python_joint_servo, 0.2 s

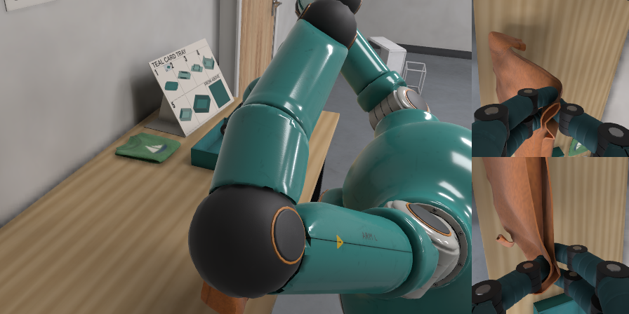R joints 140 58 -56 124 114 -102 105, 317 -56 1215, 44 7 -89, 90 -4 44, 0, tips 0 -6 145, 12 5 147, -12 2 147. L joints 131 81 -46 132 -60 104 90, 314 173 1219, 46 -7 -89, 89 4 46, 0, tips 0 5 146, 12 -1 146, -12 -6 148. Torso joints 442. Base. Camera 157 742 1548, 24 -84 -48, -96 -29 3
right.servo_j([2.435, 1.014, -0.975, 2.171, 1.996, -1.773, 1.834])
right.gripper.move(0.000)
right.move_thumb(0.000, -0.006, 0.145)
right.move_index(0.012, 0.005, 0.147)
right.move_middle(-0.012, 0.002, 0.147)
left.servo_j([2.280, 1.421, -0.796, 2.309, -1.045, 1.818, 1.572])
left.gripper.move(0.000)
left.move_thumb(0.000, 0.005, 0.146)
left.move_index(0.012, -0.001, 0.146)
left.move_middle(-0.012, -0.006, 0.148)
torso.move(0.442)
base.move(0.000, 0.000, 0.000)

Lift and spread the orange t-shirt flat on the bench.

right.servo_j([2.495, 0.978, -0.885, 2.176, 2.014, -1.859, 1.905])
right.move_thumb(0.000, 0.026, 0.124)
right.move_index(0.012, -0.021, 0.132)
right.move_middle(-0.012, -0.023, 0.131)
left.servo_j([2.293, 1.362, -0.630, 2.309, -1.007, 1.929, 1.666])
left.move_thumb(0.000, -0.027, 0.123)
left.move_index(0.012, 0.024, 0.131)
left.move_middle(-0.012, 0.023, 0.131)
torso.move(0.418)
